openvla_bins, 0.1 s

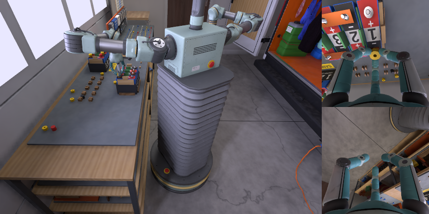R 389 -508 1397, -1 77 64, -98 11 -15, 34, tips 0 -25 146, 22 12 147, -22 12 147. L -282 -228 1159, -1 77 64, 37 60 -71, 21, tips 0 18 146, 16 -9 146, -16 -9 146. Base. Camera 729, 1 -77 -64

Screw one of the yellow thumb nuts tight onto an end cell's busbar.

128 128 128 128 128 128 62 128 128 128 128 128 128 128 128 128 128 128 128 128 128 128 11 128 128 128 128 128 128 128 128 128 128 128 128
